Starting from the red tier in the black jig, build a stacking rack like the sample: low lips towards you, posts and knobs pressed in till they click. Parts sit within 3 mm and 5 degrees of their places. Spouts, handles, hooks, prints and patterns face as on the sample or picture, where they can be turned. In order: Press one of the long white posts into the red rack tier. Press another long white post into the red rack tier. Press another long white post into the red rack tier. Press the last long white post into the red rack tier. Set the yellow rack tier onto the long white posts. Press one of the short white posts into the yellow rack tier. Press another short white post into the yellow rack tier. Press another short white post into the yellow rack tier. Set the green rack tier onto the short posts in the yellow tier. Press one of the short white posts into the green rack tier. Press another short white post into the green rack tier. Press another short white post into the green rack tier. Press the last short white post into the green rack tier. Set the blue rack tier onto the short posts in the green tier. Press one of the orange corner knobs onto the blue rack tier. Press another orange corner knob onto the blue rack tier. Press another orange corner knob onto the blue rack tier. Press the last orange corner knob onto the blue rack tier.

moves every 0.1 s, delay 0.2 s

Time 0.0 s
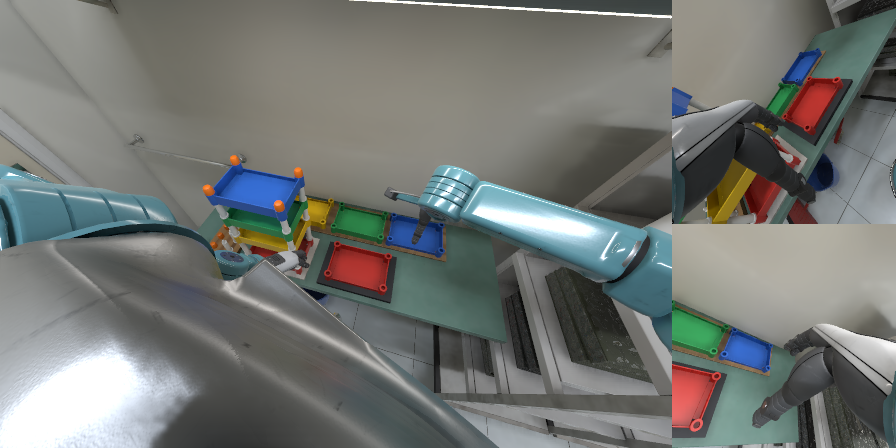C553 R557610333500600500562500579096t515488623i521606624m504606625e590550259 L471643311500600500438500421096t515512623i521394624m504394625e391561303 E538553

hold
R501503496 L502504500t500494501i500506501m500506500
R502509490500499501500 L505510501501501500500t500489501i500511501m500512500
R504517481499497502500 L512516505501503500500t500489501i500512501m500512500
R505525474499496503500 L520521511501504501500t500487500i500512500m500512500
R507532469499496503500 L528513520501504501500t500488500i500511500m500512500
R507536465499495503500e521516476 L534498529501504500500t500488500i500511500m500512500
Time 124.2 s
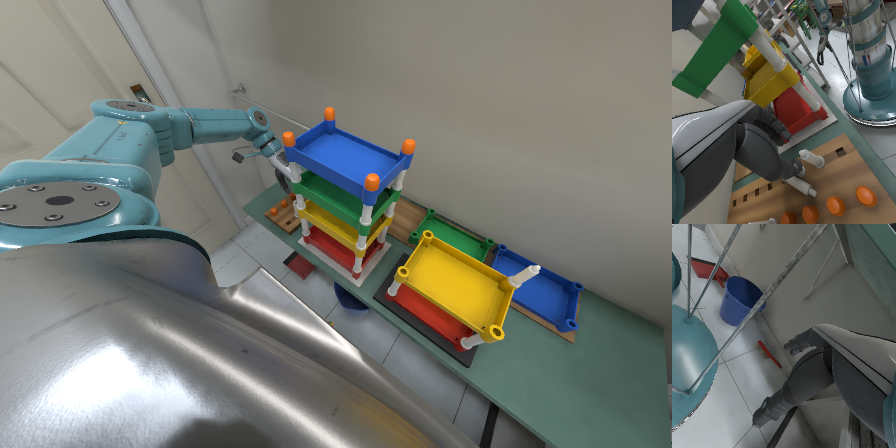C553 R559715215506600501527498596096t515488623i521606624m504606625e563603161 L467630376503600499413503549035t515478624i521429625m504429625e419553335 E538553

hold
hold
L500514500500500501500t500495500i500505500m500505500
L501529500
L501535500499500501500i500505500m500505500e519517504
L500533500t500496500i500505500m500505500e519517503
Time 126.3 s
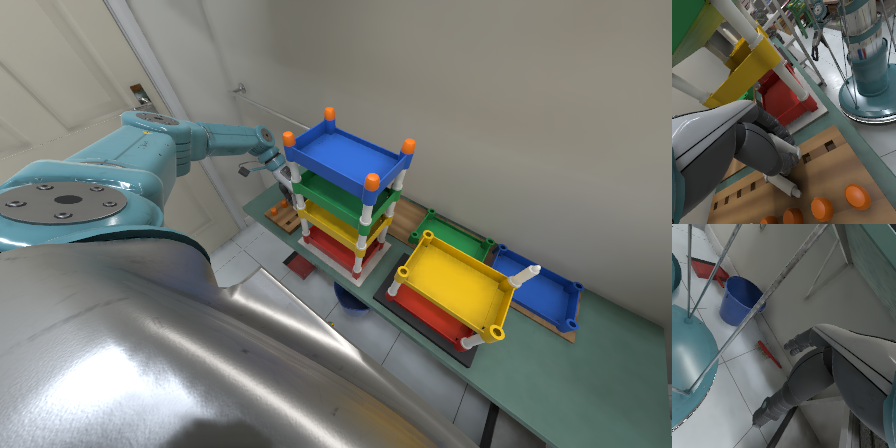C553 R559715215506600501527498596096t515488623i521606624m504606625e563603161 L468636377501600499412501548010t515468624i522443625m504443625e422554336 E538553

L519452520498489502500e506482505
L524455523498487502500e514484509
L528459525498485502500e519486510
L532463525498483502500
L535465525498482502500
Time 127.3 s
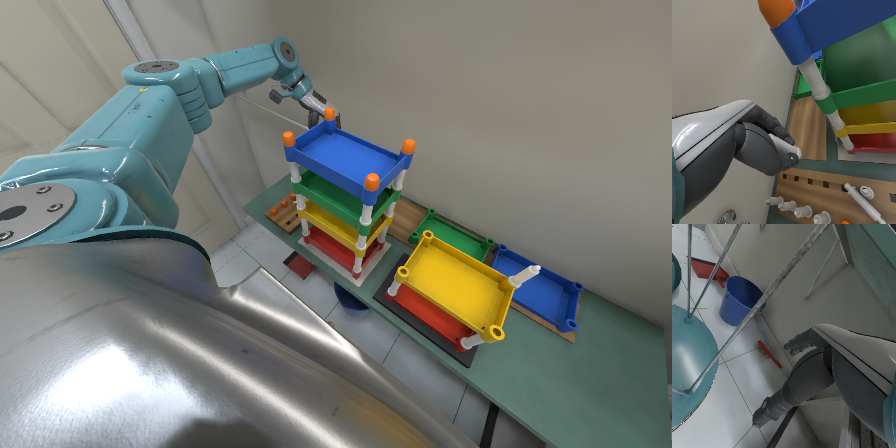C553 R559715215506600501527498596096t515488623i521606624m504606625e563603161 L495594397498600491400498500010t515468624i521443625m504443625e438541343 E538553

L549477504499481500500e528483503
L550479499499482500500
L551479494499482500500
L551482489500482500500
L551484485500482499500
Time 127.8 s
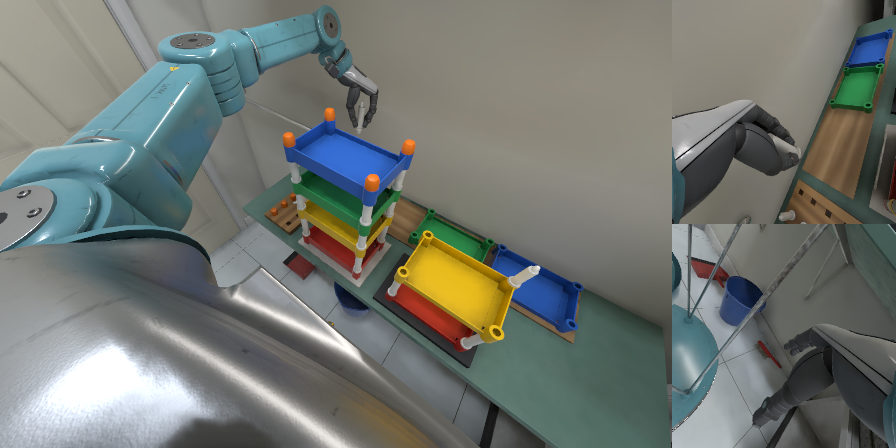C553 R559715215506600501527498596096t515488623i521606624m504606625e563604161 L524581401500599488407496463010t515468624i521443625m504443625e457532345 E538553

L549487480500481499500e521482497
L548489476501481499500e523479494
L544492471501481500500
L539496467501480500500
L532501464502480500500
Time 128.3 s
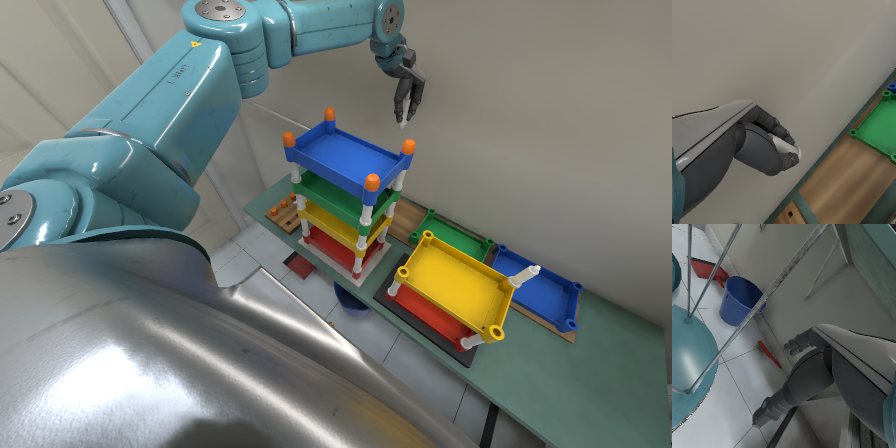C553 R559715215506600501527498596096t515488623i521606624m504606625e563603161 L548574392504599489422496437010t515468624i521443625m504443625e467525343 E538553

L526505460502481500500
L519510457502481500500e519482489
L513514456502480500500
L507517454502480501500
L502521453502481501500
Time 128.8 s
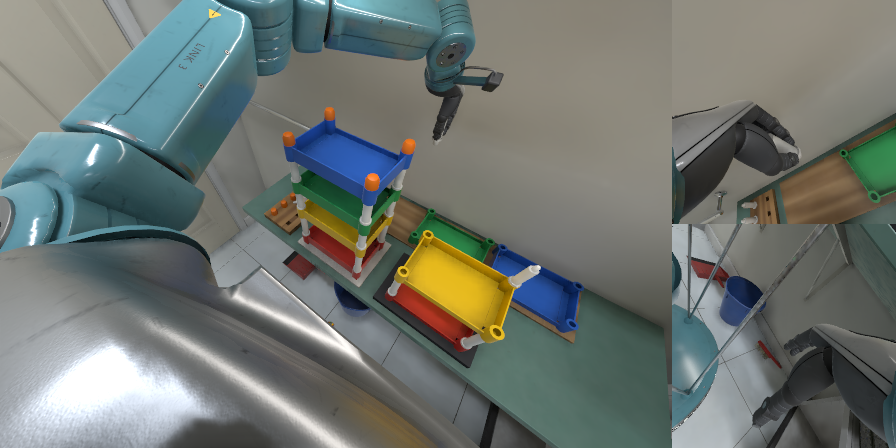C553 R559715215506600501527498596096t515488623i521606624m504606625e563603161 L565576370506600495452499412010t515468624i521443625m504443625e480514337 E538553

L497524452502481502500e525495486
L494527452501481502500e526504488
L491529453501482502500e522520495
L489531456501484502500e521528497
L488530462501486502500
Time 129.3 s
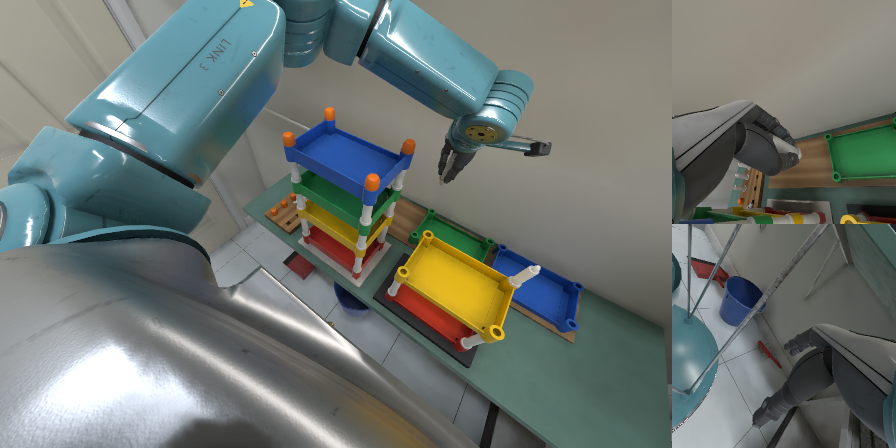C553 R559715215506600501527498596096t515488623i521606624m504606625e563603161 L564588345504600501485502401010t515468624i521443625m504443625e492515332 E538553

L490528469501489502500
L493524479501493501500
L495519488500496501500
L497510496
L500503499
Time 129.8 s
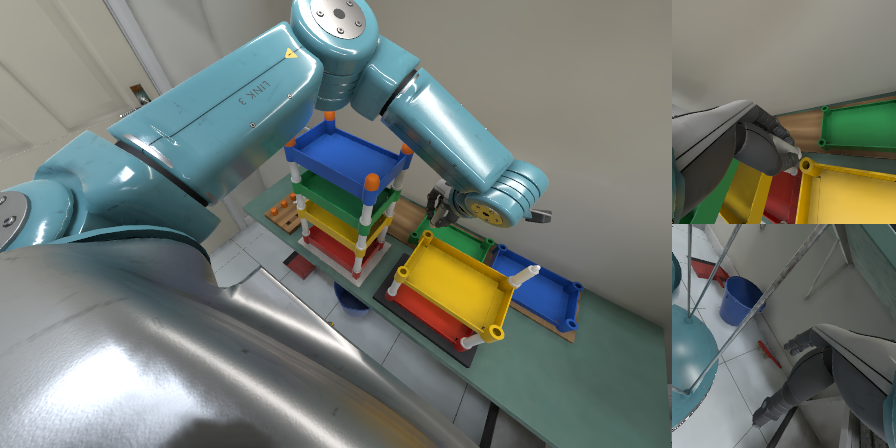C553 R559715215506600501527498596096t515488623i521606624m504606625e563603161 L559602329501600504504504400010t515468624i521443625m504443625e499524329 E538553

hold
hold
hold
L499503500
L499506500499500499500
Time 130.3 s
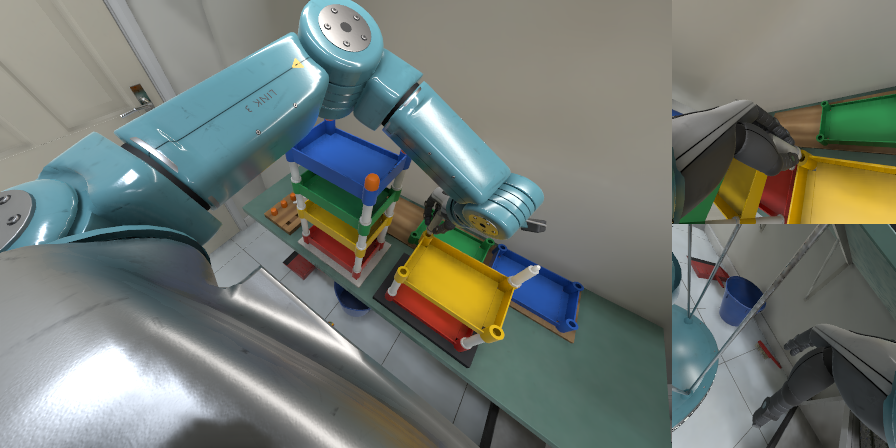C553 R559715215506600501527498596096t515488623i521606624m504606625e563603161 L558604328500600504505504400010t515468624i521443625m504443625e500525328 E538553

L500508500
L500508500
L500509500
L500511500
L500512500
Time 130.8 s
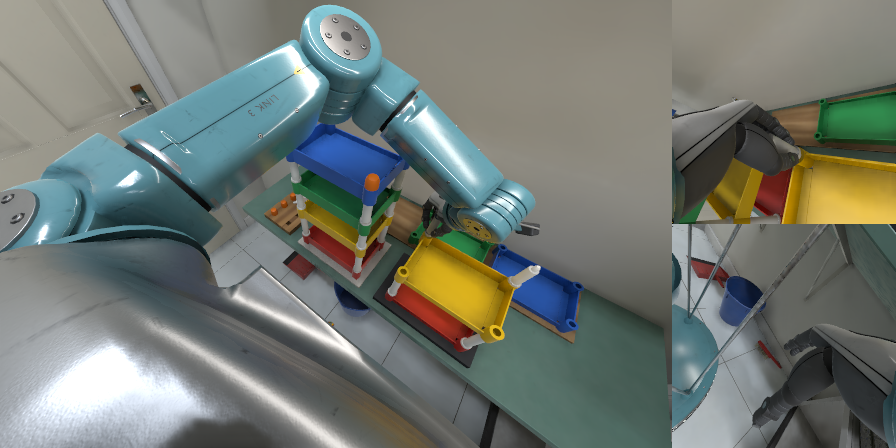C553 R559715215506600501527498596096t515488623i521606624m504606625e563603161 L558608328501600503505503400010t515468624i521443625m504443625e501528329 E538553

L500513500
L499515499
L498516498
L498516497
L497516497
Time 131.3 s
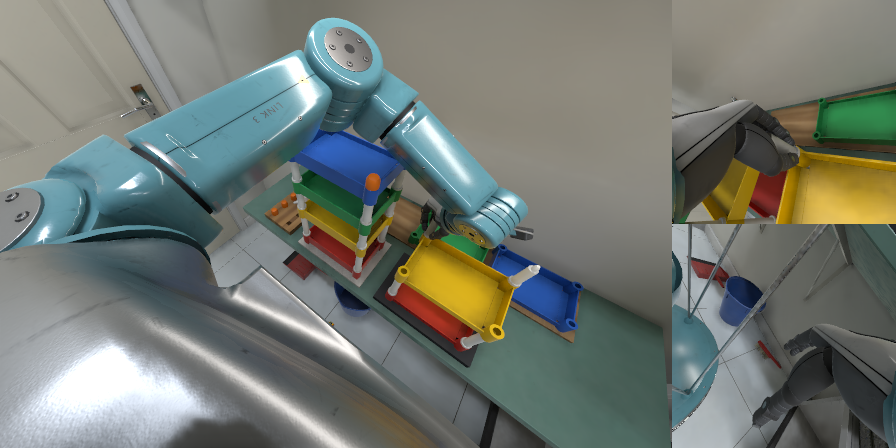C553 R559715215506600501527498596096t515488623i521606624m504606625e563603161 L559611328502600504506504400010t515468624i521444625m504444623e501530329 E538553

hold
hold
L499509498t501493498i500504498m500502500e499510502
L500503499t499500500i500501500m500501500e496511504
L500501500t500501500i500499500m500499500e497508503
L500498500t500502500i500498500m500498500
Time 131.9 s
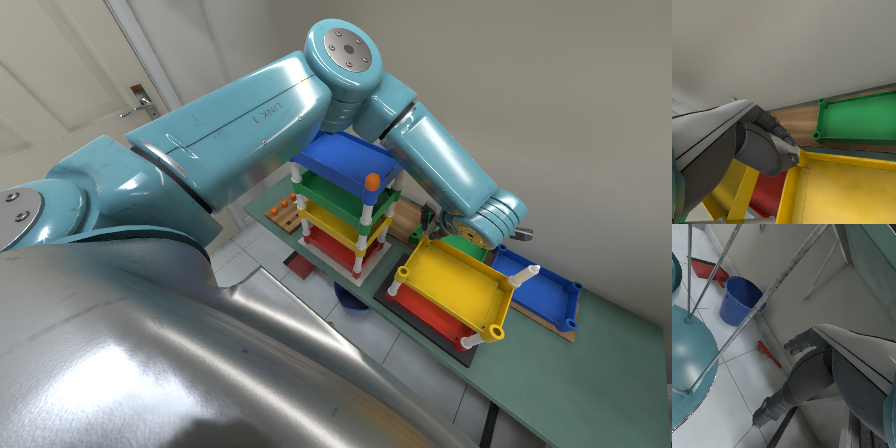C553 R559715215506600501527498596096t515488623i521606624m504606625e563603161 L558610328501600504505504400010t515468624i522443625m504444623e500532330 E538553

L500491499t500502500i500498500m500497500
L500480500t500503500i500497500m500497500
L500463500t500508500i500488500m500490501
L500452502t500507500m500489501
L502457512500503499500t500504500m500491501e488475503
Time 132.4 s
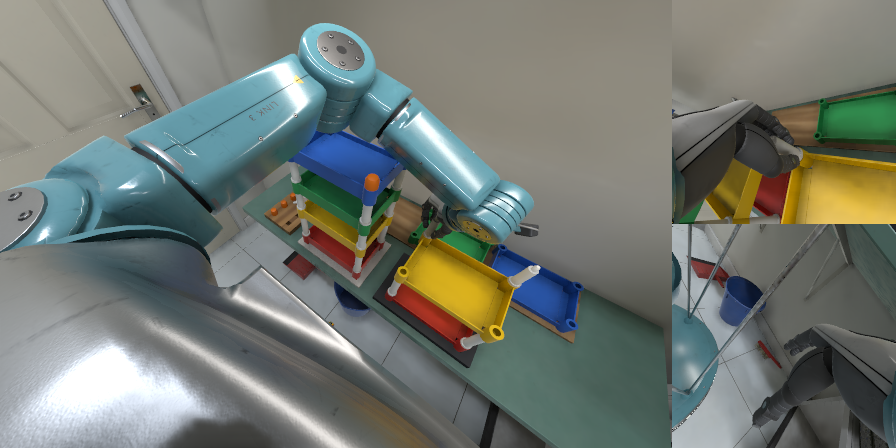C553 R559715215506600501527498596096t515488623i521606624m504606625e563603161 L558606328501600503505503400016t515471624i522440625m504441623e499530330 E538553

L504468524499507499500e483479506
L506473537498511499500i499499500m500498501
L506473545498514499500
L503474550498515498500
L500476552497516498500
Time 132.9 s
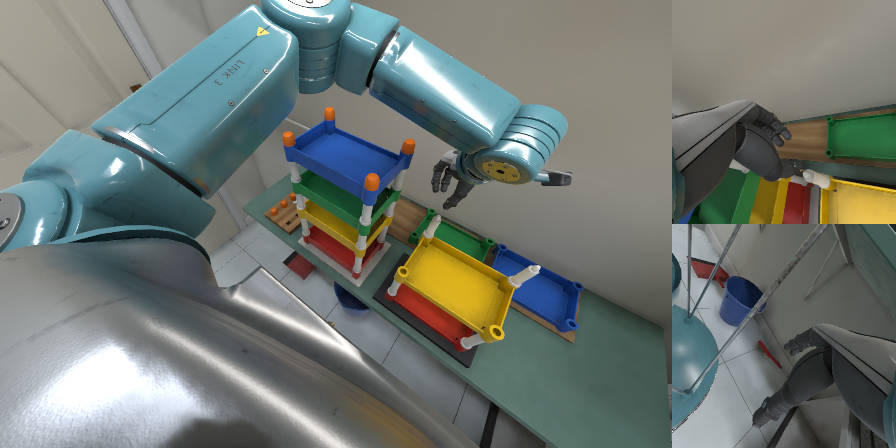C553 R559715215506600501527498596096t515488623i521606624m504606625e563603161 L560585340503600501493501400033t515477624i521429625m504429625e488518335 E538553

L496479553497517499500
L493481553498518499500
L487485552498519499500e473502508
L482488552499519499500
L476491550499519500500
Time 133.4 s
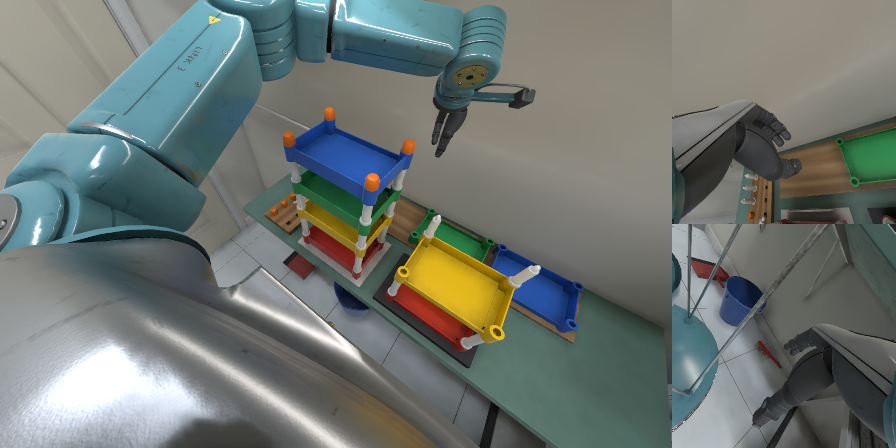C553 R559715215506600501527498596096t515488623i521606624m504606625e563603161 L559574364504600495467497406034t515477624i521429625m504429625e476518340 E538553

L470495547499520500500
L464501543499520500500
L460505539500520500500
L457509534500520501500
L455513530501519501500e481513502
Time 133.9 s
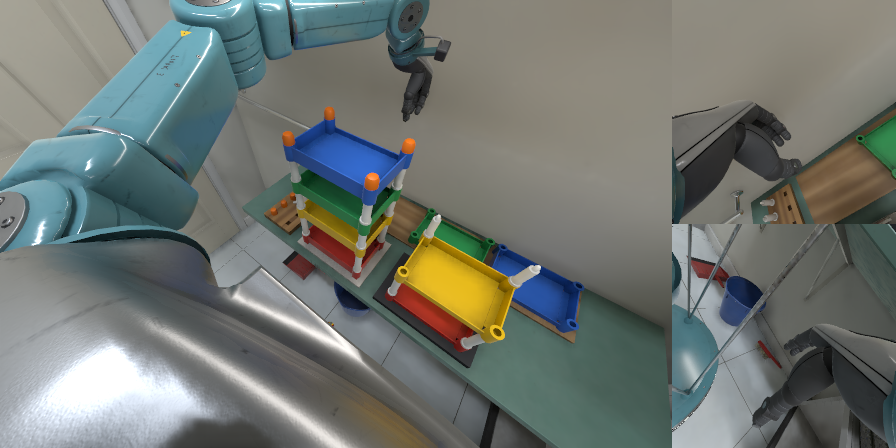C553 R559714215506600501527498596096t515488623i521606624m504606625e563603160 L545569390503600491436494424034t515477624i521429625m504429625e463524343 E538553

L453518524501519500500
L452522518501519500500
L453527510501519500500
L454531505502519500500
L456534498502518500500
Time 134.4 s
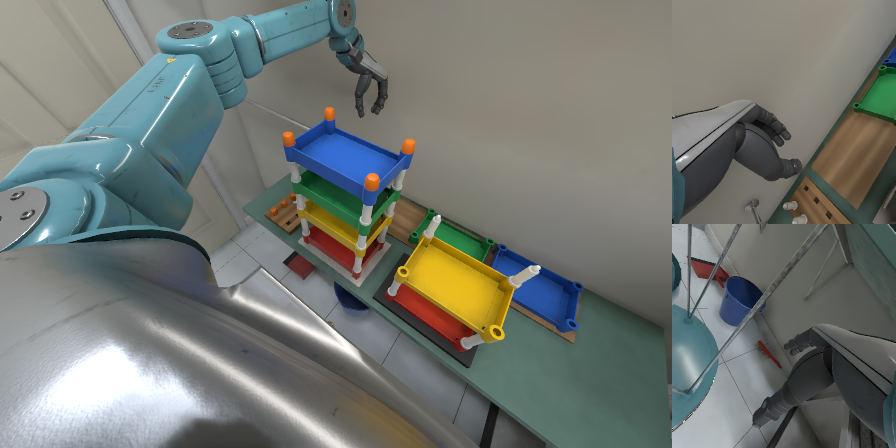C553 R559715215506600501527498596096t515488623i521606624m504606625e563603161 L519579405499600491412495453034t515477624i521429625m504429625e450535345 E538553

L458536493502517500500
L461538487502516499500
L463540483502516499500e470515493
L466541480502515499500e472513492
L468541479502514498500
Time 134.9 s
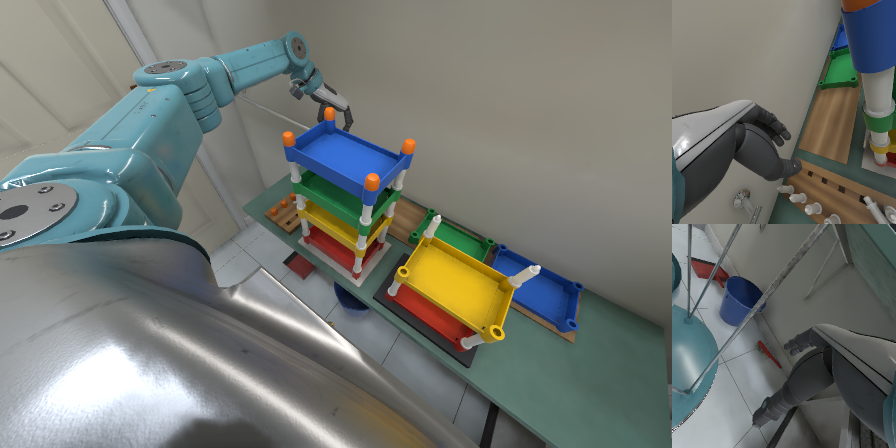C553 R559715215506600501527498596096t515488623i521606624m504606625e563603161 L498596403498600495402497480034t515477624i521429625m504429625e438543343 E538553

L470542477501513498500
L472542476501512499500
L477538477501511499500
L481534480501509499500
L487527486501506499500
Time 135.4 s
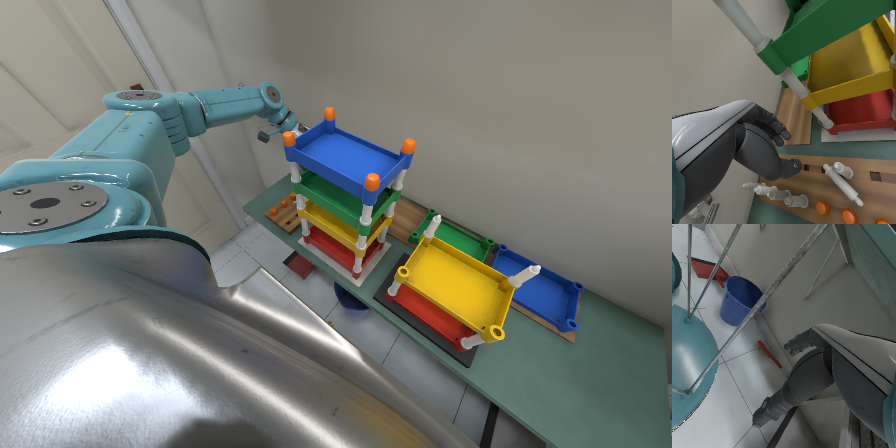C553 R559715215506600501527498596096t515488623i521606624m504606625e563603160 L480620390500600499400500507034t515477624i521429625m504429625e422552337 E538553

L492519491500504499500
L496510496
hold
hold
hold
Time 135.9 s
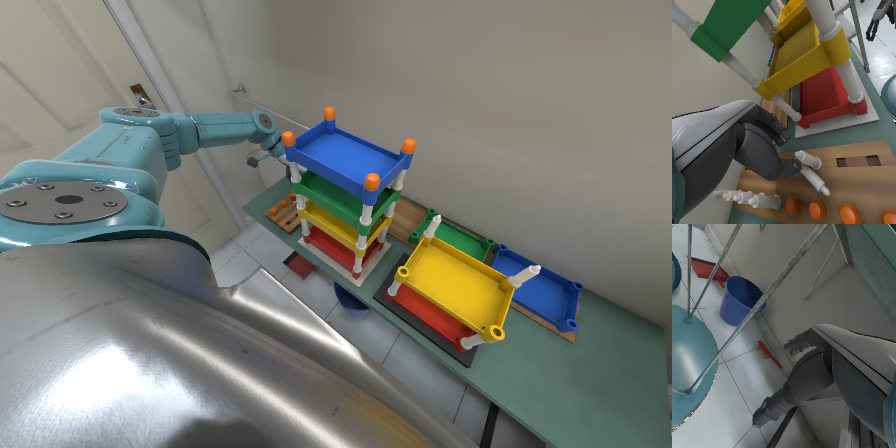C553 R559715215506600501527498596096t515488623i521606624m504606625e563603160 L475630385502600500401502516034t515477624i521429625m504429625e421555335 E538553

L501515500500504500500t500496500i500504500m500505500
L501530500500508500500
L501536499500507501500t500496500i500505500m500505500
L500534500t500497500i500505500m500505500e522517502
L500527500t500497500i500504500m500505500
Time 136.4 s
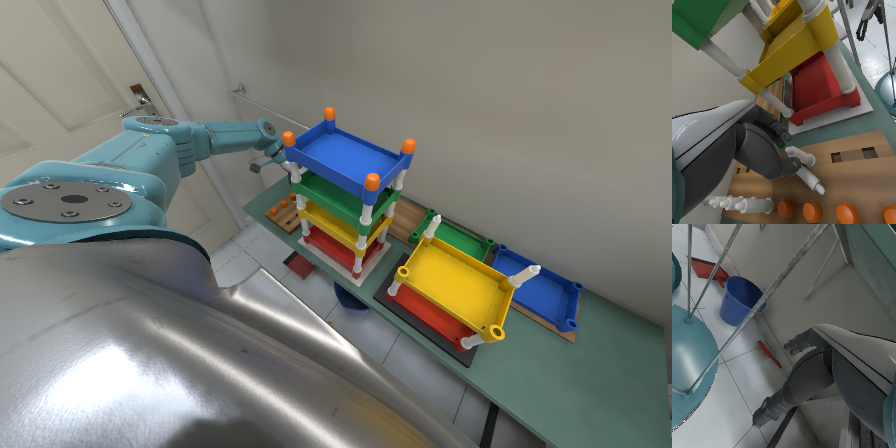C553 R559715215506600501527498596096t515488623i521606624m504606625e563603160 L475638385502600499403502523027t515474624i521432625m504433625e425559336 E538553

L500518500t500497500i500505500m500505500
L500510500t500497500i500505500m500505500
L500505500t500497500i500505500m500505500
Lt500497500i500505500m500504500
Lt500496500i500501500
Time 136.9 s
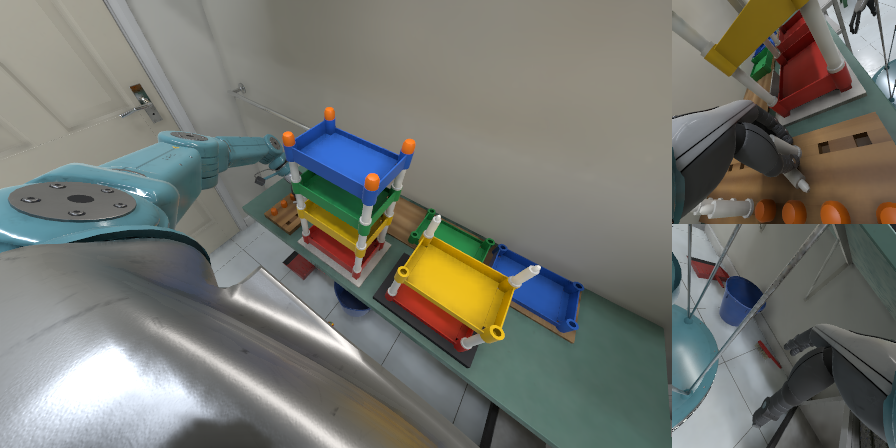C553 R559715215506600501527498596096t515488623i521606624m504606625e563603160 L475649385501600500403501524015t515470624i521440625m504441626e434566336 E538553

Lt501497499i500502499m500501499
L500499500t501492498i500505498m500502499
L500491500t501488496i500508497m500504498
L501482501
R500500500 L506473504500499500500t501488497i499509497m501505498
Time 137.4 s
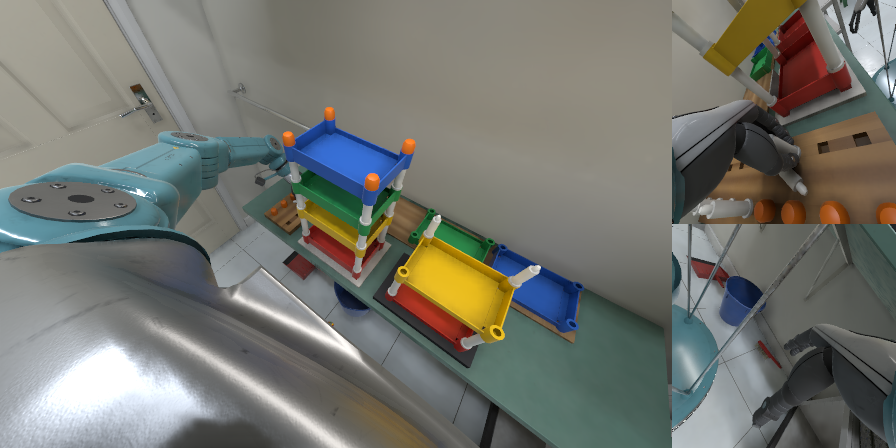C553 R559715215506600501527498596096t515488623i521606624m504606625e563603160 L475649385501600500403501524012t515468624i521441625m504442625e433566336 E538553

L512467508499498500500
L519460512498497501500t501488497i499509497
L524455515498496502500
L527453514498495502500t501487496e511478509
L528453513499495501500e513478509
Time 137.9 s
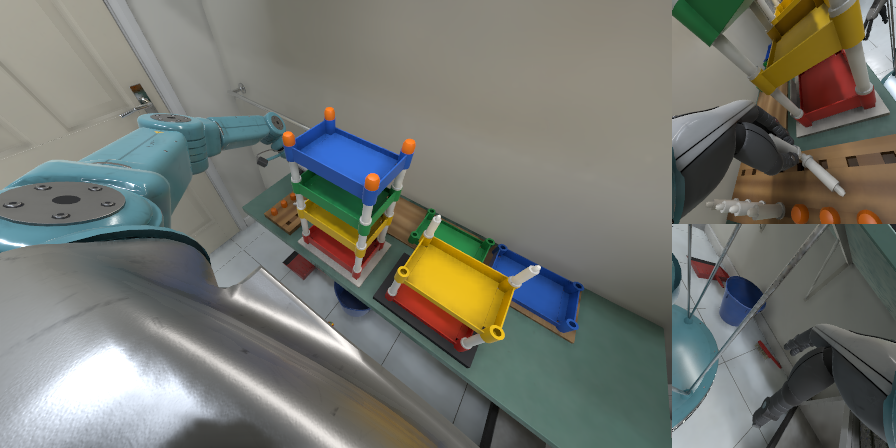C553 R559715215506600501527498596096t515488623i521606624m504606625e563603161 L482629390500600498402500520010t515468624i521442625m504443625e432557339 E538553

L529453513499494501500e516480509
L530454511498494502500
L531455509498493502500
L533454507499493501500
L534455505499492501500
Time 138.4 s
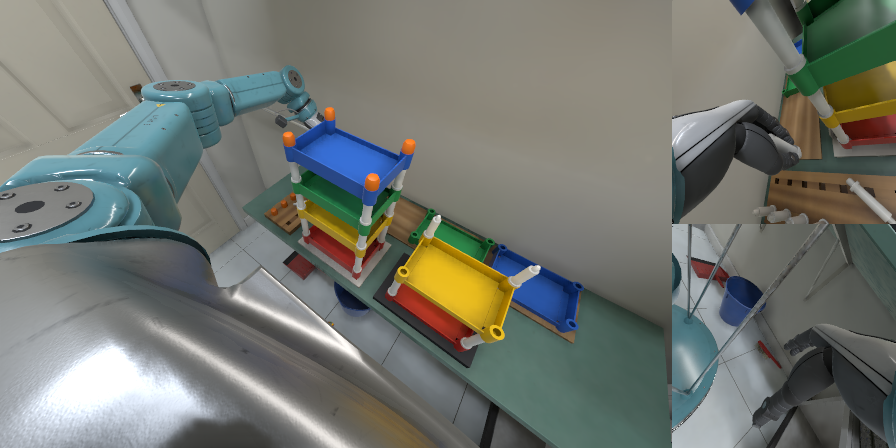C553 R559715215506600501527498596096t515488623i521606624m504606625e563603161 L498605396497600495400497508010t515467624i521442625m504443625e440546343 E538553

L535456502498491501500
L536458499498491501500e521478502
L538459495499490501500e520477502
L539461490499489501500e517479500
L540464485499488500500e513479499
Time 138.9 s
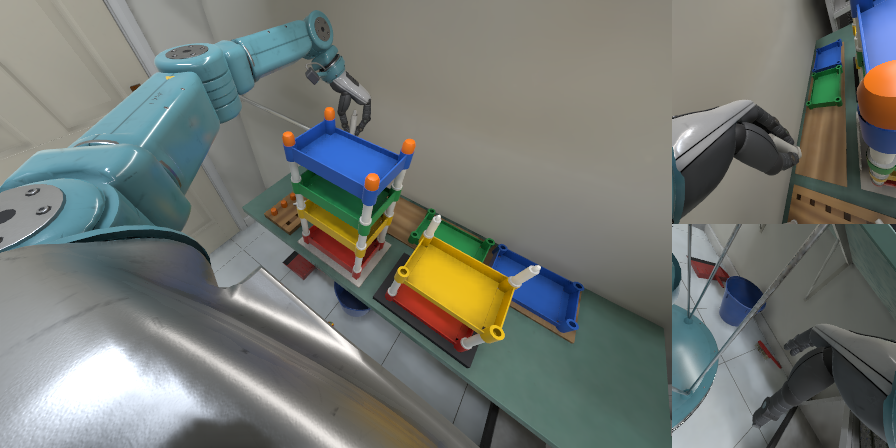C553 R559715215506600501527498596096t515488623i521606624m504606625e563603160 L517581396496600491400495492010t515467624i521442625m504443625e452535345 E538553

L540467481499487500500
L540470477499486500500
L539474472499486499500
L538477467499485499500
L536481463500484499500
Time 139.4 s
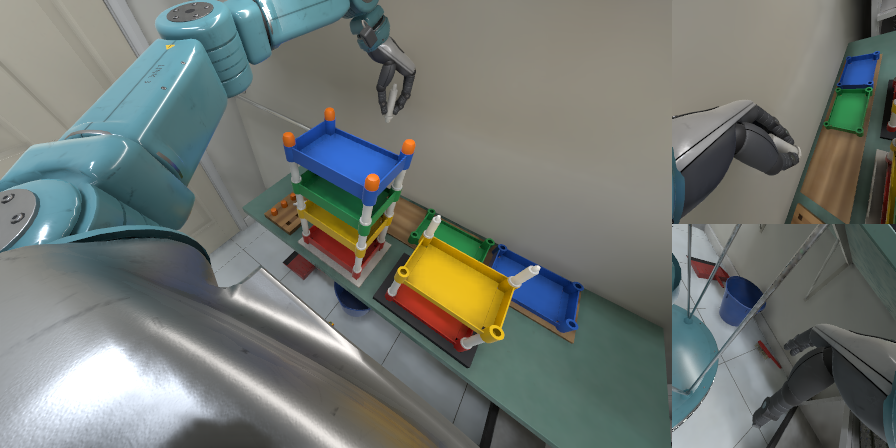C553 R559715215506600501527498596096t515488623i521606624m504606625e563603161 L538564385498599489405494469010t515467624i521442625m504443625e458525344 E538553

L535485459500484499500e511479495
L531490455500484499500e512478494
L527494452500483500500e513478492
L521499449501483500500e513478491
L516504448501483499500
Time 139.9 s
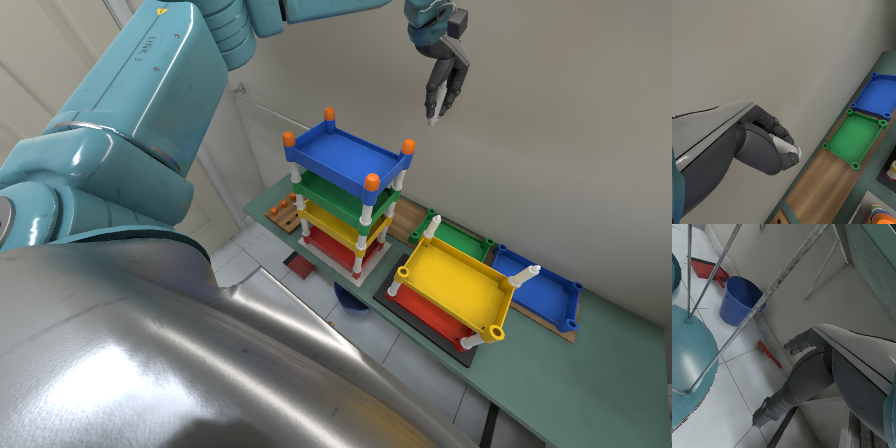C553 R559715215506600501527498596096t515488623i521606624m504606625e563603161 L555557365501599489416495445010t515467624i521442625m504443625e462517342 E538553

L508510447501484499500
L500516447502485500500
L492521449502486500500
L486524451502487500500
L482528455502489501500e515493493
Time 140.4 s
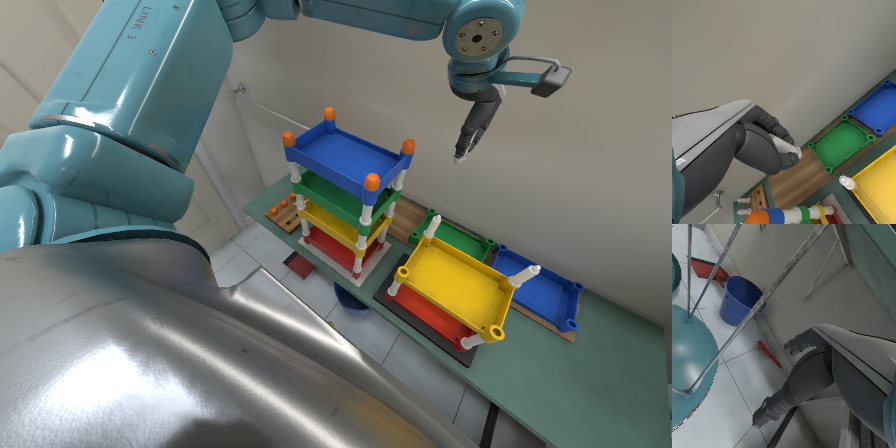C553 R559715215506600501527498596096t515488623i521606624m504606625e563603161 L559562337504600494435498424010t515467624i521442625m504443625e469507337 E538553

L479531458502490501500
L477534462502491501500
L476537465502492501500
L477540469502493501500e528512494
L479542473502494501500e530515493
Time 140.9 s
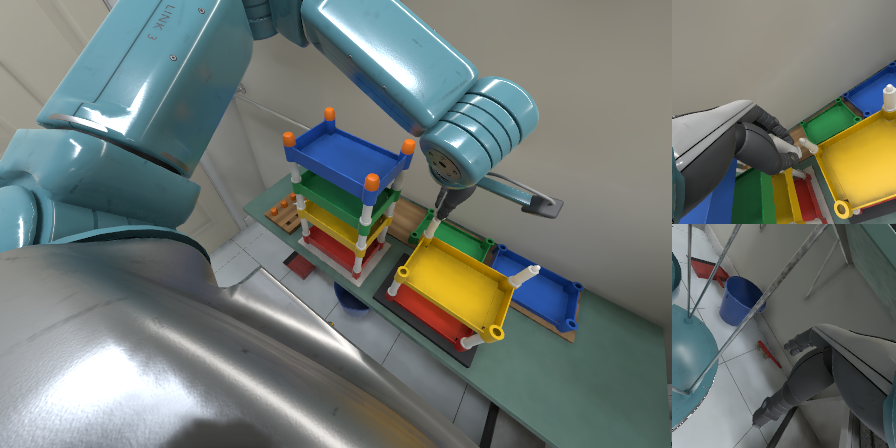C553 R559715215506600501527498596096t515488623i521606624m504606625e563603161 L547581313504600500452502412010t515467624i521442625m504443625e480507334 E538553

L483542479501496501500e527524496
L487538486501497501500e520537502
L492531493e511536506
L496522497e505528504
L499512499e501515503
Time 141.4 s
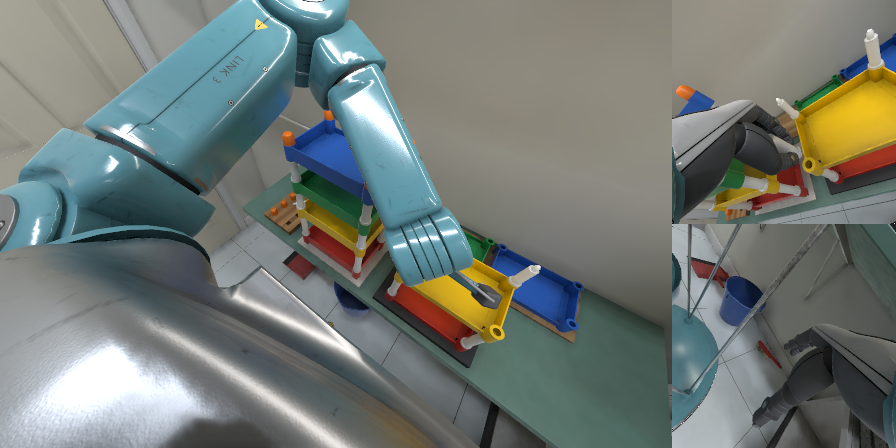C553 R559715215506600501527498596096t515488623i521606624m504606625e563603160 L539599303502600503458504409010t515467624i521442625m504443625e491517332 E538553

hold
hold
hold
L500501500499500501500
L499504500
L499506500498500501500
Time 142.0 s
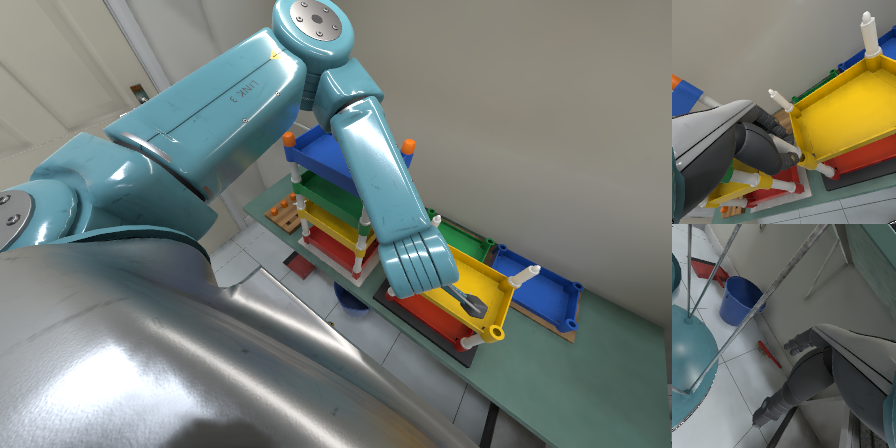C553 R559715215506600501527498596096t515488623i521606624m504606625e563603161 L539604303502600503458504409010t515467624i521442625m504443625e493525334 E538553

L500508500
L500509500
L500510500
L500511500
L500512499
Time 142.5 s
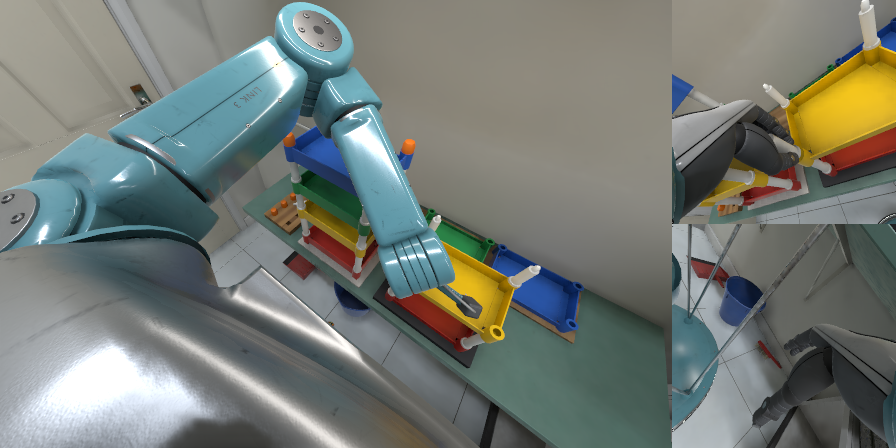C553 R559715215506600501527498596096t515488623i521606624m504606625e563603161 L538608303501600501458501409010t515467624i521442625m504443625e493527334 E538553

L499513499
L498515499
hold
L497514498
hold
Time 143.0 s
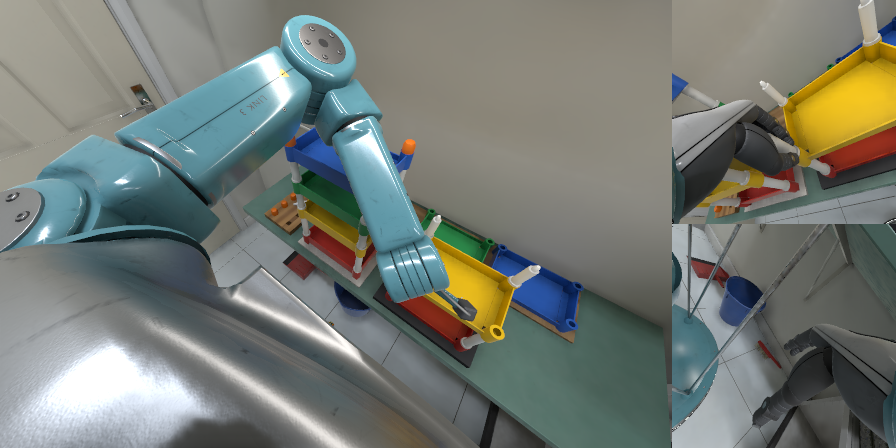C553 R559715215506600501527498596096t515488623i521606624m504606625e563603161 L539611303502600502459503409010t516468624i521443625m504444623e494530334 E538553

hold
L498513498t501487496
L498508498t500494498i500503499m500502500
L499503499t500501500i500499500m500501500e498508501
L499501499m500499500
L499499499t500502500i500498500m500498500
L499491499t500502500i500498500m500497500
